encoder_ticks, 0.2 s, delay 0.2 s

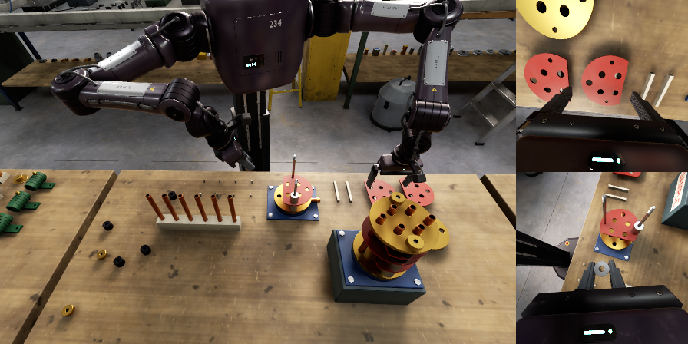R joints 61 70 -67 134 -67 5 -120, 340 -120 192, -1 50 -87, 100 2 0, 24. L joints 96 52 -124 91 -65 4 -70, 469 324 70, -7 2 -100, -32 -95 0, 110. Torso joints 839. Base. Camera 855 -224 736, -65 16 -75, 29 96 -4
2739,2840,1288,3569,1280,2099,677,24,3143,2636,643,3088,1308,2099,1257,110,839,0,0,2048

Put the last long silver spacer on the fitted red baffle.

2877,2593,1210,3498,1236,2089,788,0,3141,2636,642,3088,1310,2098,1257,110,840,0,0,2048
